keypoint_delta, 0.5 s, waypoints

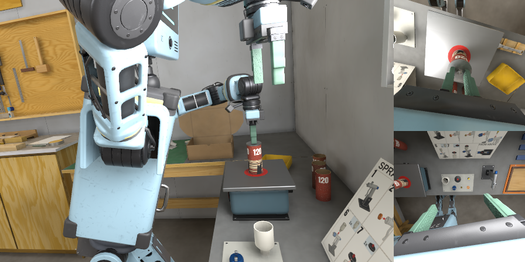R 140 18 503, 0 100 0, 5 0 -100, 110. L 190 261 916, 0 100 0, 16 0 99, 22. Base. Camera 531, -3 21 98, 99 12 0

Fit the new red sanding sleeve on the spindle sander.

R500499500500500500500500500 L500500500507499472492499527 B500500500
